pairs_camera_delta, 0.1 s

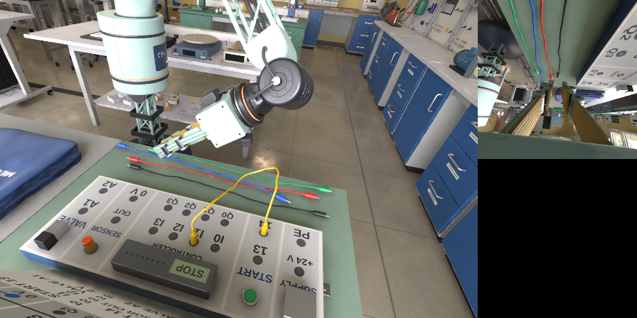R -183 -33 633, -81 31 50, -29 53 -80, 24. Camera 1279, 8 -79 -61

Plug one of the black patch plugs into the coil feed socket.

position x=-4 y=+9 z=+8 rotation rx=+2.7 ry=-2.9 rz=+0.0
